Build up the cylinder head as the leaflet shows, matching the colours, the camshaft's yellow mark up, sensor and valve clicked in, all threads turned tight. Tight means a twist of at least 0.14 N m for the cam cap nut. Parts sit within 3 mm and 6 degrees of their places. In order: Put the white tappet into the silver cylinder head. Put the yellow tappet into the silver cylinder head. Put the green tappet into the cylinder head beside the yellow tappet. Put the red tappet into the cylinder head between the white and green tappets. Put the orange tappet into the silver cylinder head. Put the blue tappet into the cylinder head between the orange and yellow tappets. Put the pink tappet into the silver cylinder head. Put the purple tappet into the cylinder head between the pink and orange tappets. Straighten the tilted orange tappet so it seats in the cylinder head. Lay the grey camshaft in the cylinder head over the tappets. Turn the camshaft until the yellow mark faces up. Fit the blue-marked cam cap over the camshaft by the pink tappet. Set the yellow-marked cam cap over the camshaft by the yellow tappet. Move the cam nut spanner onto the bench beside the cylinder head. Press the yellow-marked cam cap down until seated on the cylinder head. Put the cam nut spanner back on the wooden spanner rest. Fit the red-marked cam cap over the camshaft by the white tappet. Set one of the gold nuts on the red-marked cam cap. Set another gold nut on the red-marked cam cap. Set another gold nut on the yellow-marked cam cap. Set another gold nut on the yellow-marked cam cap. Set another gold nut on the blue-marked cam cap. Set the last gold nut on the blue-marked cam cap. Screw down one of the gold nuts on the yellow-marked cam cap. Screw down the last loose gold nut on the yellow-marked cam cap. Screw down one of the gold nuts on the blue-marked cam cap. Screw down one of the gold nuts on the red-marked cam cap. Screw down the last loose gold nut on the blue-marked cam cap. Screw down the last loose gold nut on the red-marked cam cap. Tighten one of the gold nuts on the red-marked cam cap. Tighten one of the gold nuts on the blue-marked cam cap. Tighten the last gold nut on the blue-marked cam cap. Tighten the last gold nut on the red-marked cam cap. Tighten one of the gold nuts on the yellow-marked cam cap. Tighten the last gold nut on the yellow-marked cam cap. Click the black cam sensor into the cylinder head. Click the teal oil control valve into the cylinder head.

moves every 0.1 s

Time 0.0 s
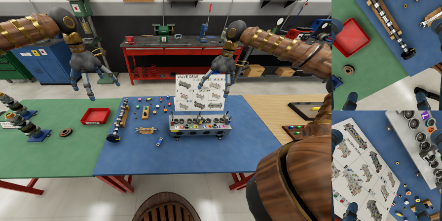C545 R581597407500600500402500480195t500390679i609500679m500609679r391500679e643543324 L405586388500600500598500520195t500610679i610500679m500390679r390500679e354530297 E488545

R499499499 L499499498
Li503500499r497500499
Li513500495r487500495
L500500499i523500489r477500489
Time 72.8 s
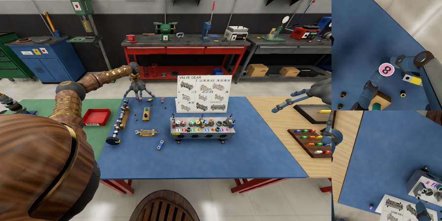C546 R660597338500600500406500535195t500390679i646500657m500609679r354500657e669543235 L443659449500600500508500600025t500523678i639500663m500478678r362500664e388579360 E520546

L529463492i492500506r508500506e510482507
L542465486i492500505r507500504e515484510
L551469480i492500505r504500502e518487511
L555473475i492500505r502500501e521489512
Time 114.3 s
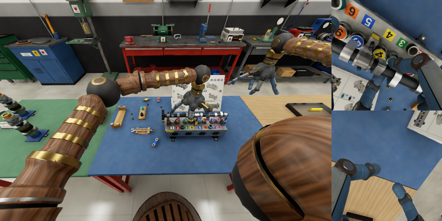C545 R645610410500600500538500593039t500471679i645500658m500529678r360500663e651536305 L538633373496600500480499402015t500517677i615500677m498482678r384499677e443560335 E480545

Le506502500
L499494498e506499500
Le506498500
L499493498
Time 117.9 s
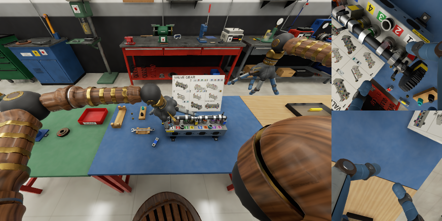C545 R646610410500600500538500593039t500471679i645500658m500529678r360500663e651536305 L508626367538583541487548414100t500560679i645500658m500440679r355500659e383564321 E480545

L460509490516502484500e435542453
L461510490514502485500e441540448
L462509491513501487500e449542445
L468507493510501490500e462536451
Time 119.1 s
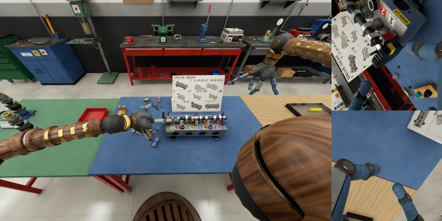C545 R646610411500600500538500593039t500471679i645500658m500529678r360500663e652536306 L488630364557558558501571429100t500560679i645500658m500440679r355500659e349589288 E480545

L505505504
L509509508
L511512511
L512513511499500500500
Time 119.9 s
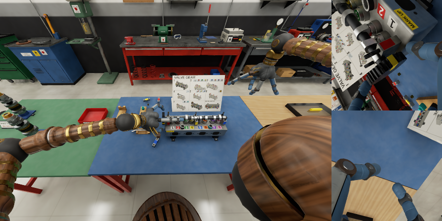C545 R646610411500600500538500593039t500471679i645500658m500529678r360500663e651536306 L496639372557559557500570428100t500560679i645500658m500440679r355500659e357596295 E480545

hold
hold
hold
L501499499501499500500t500495500m500505500
hold
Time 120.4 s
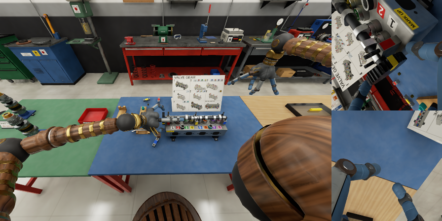C545 R646610411500600500538500593039t500471679i645500658m500529678r360500663e652536306 L496638372556559558500570429097t500559679i645500658m500442679r355500659e358597296 E480545

Lm500505500
Lt500495500m500505500
Lt500495500m500505500
Lt500495500m500505500
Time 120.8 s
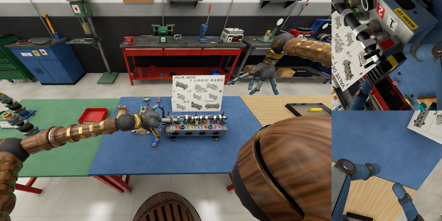C545 R646610411500600500538500593039t500471679i645500658m500529678r360500663e652536306 L496638372556559558500570429086t500554679i645500658m500448679r355500659e358597296 E480545

Lt500495500m500505500
Lt500495500m500505500
L500500500497500499500t500495500m500501500e501492504
L499499500493500499500t500495499m501507498r499500499e501482508
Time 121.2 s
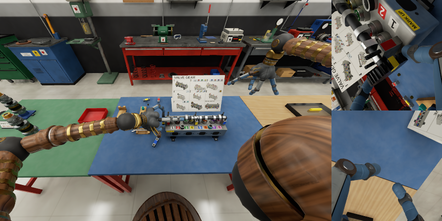C545 R646610411500600500538500593039t500471679i645500658m500529678r360500663e652537306 L496639373557560556501568427080t500550679i645500658m500450679r355500659e358596296 E480545

L499499500489500500500t500486495i497500503m501522492r502500502
L500498501485500500500t500477491i493500506m500535486r506500505
L500498501481500500500t500475490i492500506m498537484r509500507
L499498501478500500500t500475490i492500506m498537484r510500507
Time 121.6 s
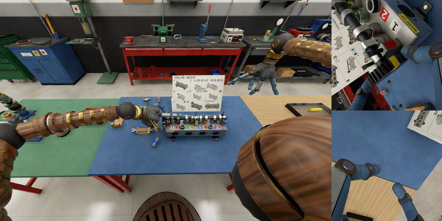C545 R646610411500600500538500593039t500471679i645500658m500529678r360500663e652536306 L496639373557572540501548413076t500548678i638500664m501452678r365500667e360583302 E480545

L499498502475500500500i492500506r506500505e516483518
L499498502473500500500i492500505r502500501e520500518
L499499502472500499500i492500505
L499499502472500499500i492500505r501500501
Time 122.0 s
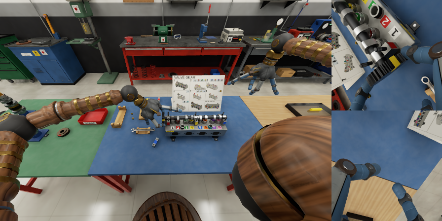C545 R646610411500600500538500593039t500471679i645500658m500529678r360500663e651536306 L496639373557581509502510401076t500548678i629500670m501453678r370500670e367580309 E480545

L499499502472500500500i492500505r505500503
L500499502472500500500i491500505
L500500501472500500500i494500503r503500501e533508521
L500500501473500500500m497537484r503500501
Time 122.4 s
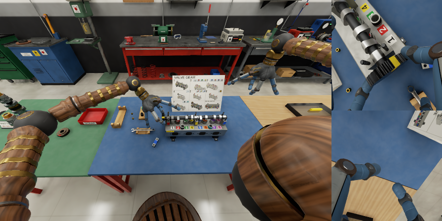C545 R646610410500600500538500593039t500471679i645500658m500529678r360500663e651536305 L496639373557578475501468405076t500548678i620501676m501452678r375500673e379583317 E480545

L500500501474500500500i497499501r504500502
L500500501476500500500i497499501r506500503e535507517
L499500500480500500500
L499500500484500500500
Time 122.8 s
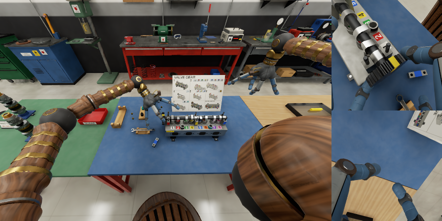C545 R646610410500600500538500593039t500471679i645500658m500529678r360500663e651536305 L496638373558564450500438421076t500548678i616500677m500452678r381500676e392587323 E480545

L499500499488499500500i499500500r503500501
L499500498492499500500
L499499498496500501500
hold
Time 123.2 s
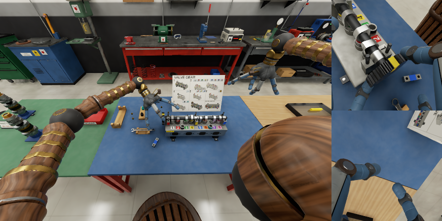C545 R646610410500600500538500593039t500471679i645500658m500529678r360500663e651536305 L496638373558558443500430429076t500547678i615500677m500452678r384500677e398589325 E480545

hold
L499499498t500482493m499529489r501500500
Lt500494498m500510497
L498498499t500501500m500499500r499500500
L497497501t500501500m500499500r499500500
L493493504t500502500m500499500
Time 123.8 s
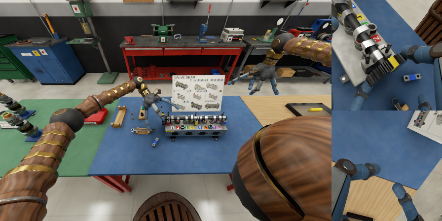C545 R646610410500600500538500593039t500471679i645500658m500529678r360500663e651536305 L496638374557559443501430429080t500549678i615500677m500449679r383500677e399589326 E480545

L489489508t500502500m500499500
L486486512t500505500i506500498m500496500r495500497e508489505
L485484512i515500492r484500491e509487506
L491484508i517500491r483500490
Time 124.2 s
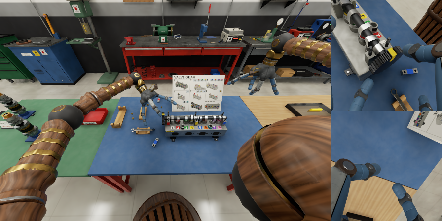C545 R646610410500600500538500593039t500471679i645500658m500529678r360500663e651536305 L490633379558559443501430429088t500554678i622500674m500446679r378500674e399585327 E480545

L497484501502500502500t500502501i516500490r484500490
L500482498508500508500i515500489m500499500r486500490
L501479497514500514500t500501500i512500491r489500492
L501477496519500520500i509500493r492500494e492450500
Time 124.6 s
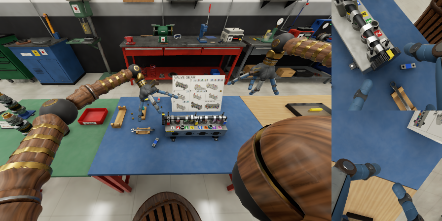C545 R646610410500600500538500593039t500471679i645500658m500529678r360500663e652536305 L490626380550571450508439421091t500556679i641500661m500444679r358500661e397575327 E480545

L501477496523500523500e495440498
L502476496524500524500e504436498
L502478496523500524500
L502480497520500521500r499500499
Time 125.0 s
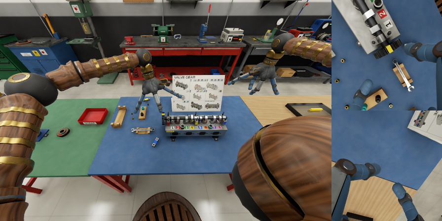C545 R646610410500600500538500593039t500471679i645500658m500529678r360500663e651536305 L490617380520596480524475406092t500556679i646500658m500444679r355500658e396548325 E480545

L501483497517500516500
L500489498512500511500
L499493498507500507500
L499496498504501504500e509491501
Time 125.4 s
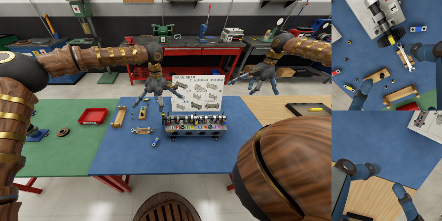C545 R646610411500600500538500593039t500471679i645500658m500529678r360500663e651536306 L489612380501600499527499404092t500556679i646500658m500444679r355500659e400535324 E480545

Le506496501
L500499499500500500500
hold
hold
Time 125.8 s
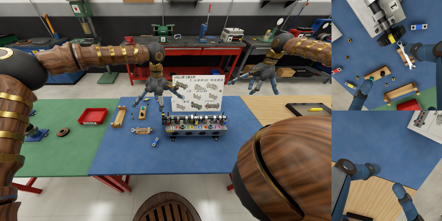C545 R646609410500600500538500593039t500471679i645500658m500529678r360500663e651536305 L489612380500600500526500404092t500556679i646500658m500444679r355500659e401534324 E480545

B501500492
B503500479
B506499464
B508498452
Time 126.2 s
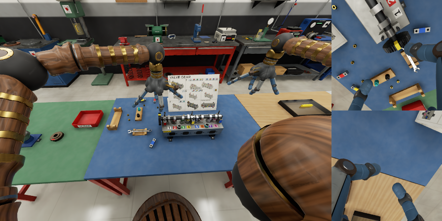C545 R646609411500600500538500593039t500471679i645500658m500529678r360500663e652536306 L490612380500600500526500404092t500556679i646500658m500444679r355500659e402534324 E480545

B509498442
B510498434
L499499497 B510498430
B510498429
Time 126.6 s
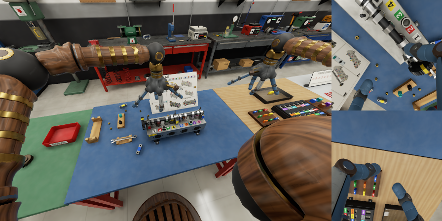C545 R646610410500600500538500593039t500471679i645500658m500529678r360500663e651536305 L490612380500600500526500404092t500556679i646500658m500444679r355500659e401534323 E480545

B510498431
B510498436
B508498444
B506499456
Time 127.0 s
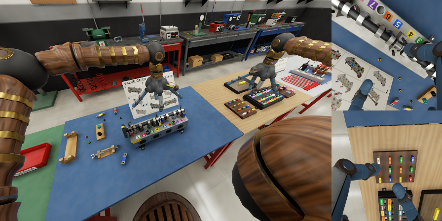C545 R646610410500600500538500593039t500471679i645500658m500529678r360500663e651536305 L489612380500600500526500404092t500556679i646500658m500444679r355500659e401534324 E480545

B504500470
B502500484
hold
hold
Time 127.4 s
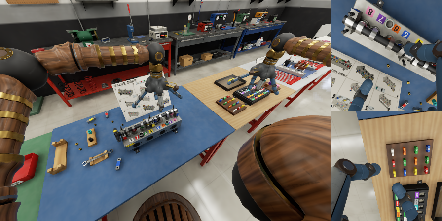C545 R645609410500600500537500593039t500471679i645500658m500529678r360500663e651536305 L489612380500600500526500404092t500556679i646500658m500444679r355500659e401534324 E480545

hold
hold
hold
hold
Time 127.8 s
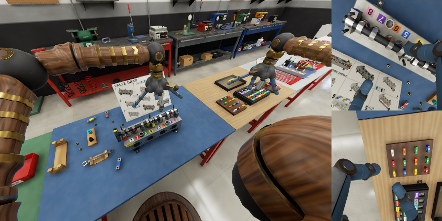C545 R646610410500600500537500593039t500471679i645500658m500529678r360500663e651536305 L489612380500600500526500404092t500556679i646500658m500444679r355500659e401534324 E480545

hold
hold
E510501
E536504
E568507
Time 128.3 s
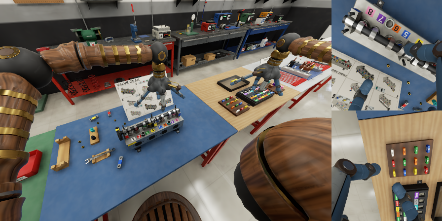C545 R654609404500600500542500591039t500471679i645500658m500529678r360500663e654536298 L496612381500600500522500402092t500556679i646500658m500444679r355500659e405534328 E482545

E593509
E600510
E584508
E553505
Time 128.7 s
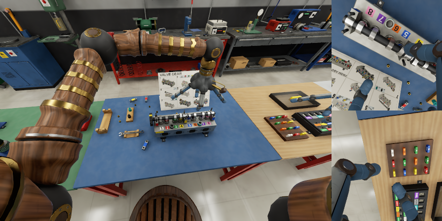C548 R707609332500600500573500568039t500471679i645500658m500529678r360500663e667535234 L553611371500600500483500402092t500556679i646500658m500444679r355500659e449533358 E505548

hold
hold
hold
hold
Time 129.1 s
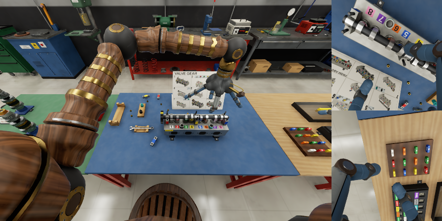C548 R715609313500600500579500561039t500471679i645500658m500529678r360500663e667535220 L565611366500600500474500403092t500556679i646500658m500444679r355500659e460533362 E510548

hold
hold
L492499498t500497500m500504500
L485499497t500496500m500505500
L475498495t500496500m500505500
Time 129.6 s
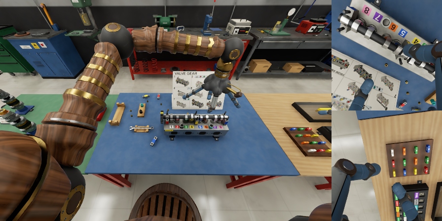C548 R715609313500600500579500561039t500471679i645500658m500529678r360500663e666535220 L561611365500600500474500403085t500553679i646500658m500448679r355500659e457533362 E510548

L466498492m500504499e472494501
L457498488500501500500t500490498i498500502m500515496r501500501e463492500
L450497483t500498500i500501500m500504499r499500499e456497500
L444498479499501500500t500491498i498500502m500513497r501500501e450513503
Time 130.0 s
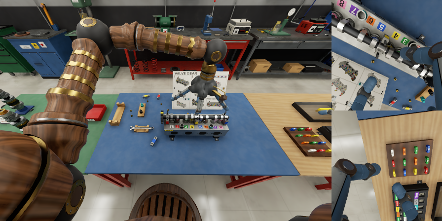C548 R715609313500600500579500561039t500471679i645500658m500529678r360500663e667535220 L542610360501600501473501404070t500547678i645500659m500457677r356500660e440529362 E510548

L441500477499502501500t500504501i501500499m500493502r498500498
L441502476
L442504474499501501500
L443508474499502501500i502500498r497500497e449503488
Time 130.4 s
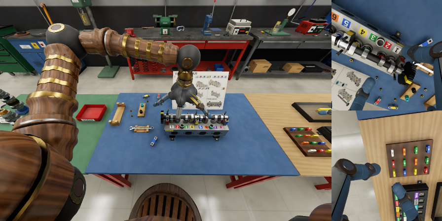C548 R715609313500600500579500561039t500471679i645500658m500529678r360500663e667535220 L517612349501600501471501404078t500550678i644500659m500451679r357500660e415533360 E510548

L442512475e450503485
L443517477499501501500e450507483
L445523479e451512482
L449532483499501501500i503500497e456518483
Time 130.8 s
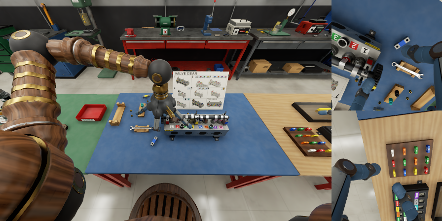C548 R716609313500600500579500561039t500471679i645500658m500529678r360500663e667536220 L493621340500600501469501405079t500550678i644500660m500451679r357500660e392535352 E510548

L456540488e461522485
L468547493e474527492
L480551496e488531500
L490547498e497530505
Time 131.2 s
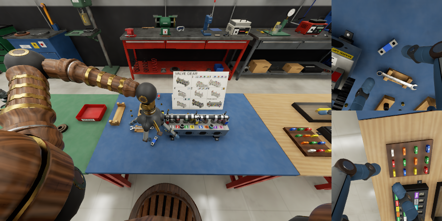C548 R716609313500600500579500561039t500471679i645500658m500529678r360500663e668536220 L481642338500600500468500405079t500550679i644500660m500451679r357500660e380547348 E510548

L496540499500500500500e502526506
L499530499e505519506
L499521499
L499511499
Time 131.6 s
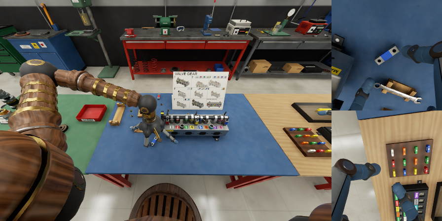C548 R716609313500600500579500561039t500471679i645500658m500529678r360500663e667536220 L481655338500600500469500405079t500550679i644500660m500451679r357500660e381557350 E510548

hold
hold
L499505499500501500500
L500512499500503500500
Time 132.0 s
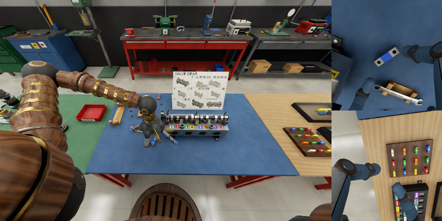C548 R716609313500600500579500561039t500471679i645500658m500529678r360500663e667536220 L481657338500600500467500405079t500550679i644500660m500451679r357500660e381558350 E510548

L500519498500504500500
L499523498501503499500
L499521499501502499500
L499515499
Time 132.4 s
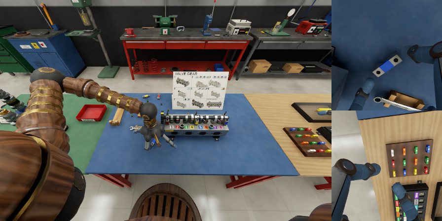C548 R716609313500600500579500561039t500471679i645500658m500529678r360500663e667536220 L481666337500600500463500407079t500550679i644500660m500451679r357500660e382565351 E510548

L499507499500500500500
L499502499
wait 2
L499500500t500498500i502500498m500502500r497500497
Lt500496500m500505500
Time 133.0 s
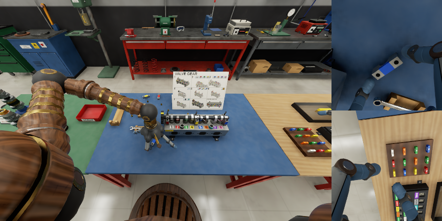C548 R716609313500600500579500561039t500471679i645500658m500529678r360500663e667536220 L481667338500600500464500407079t500550679i643500660m500451679r357500660e382566351 E510548

L499500499t500496500
Lt500496500i503500497m500505500r497500497
L499500499t500496500m500505500
Lt500496500
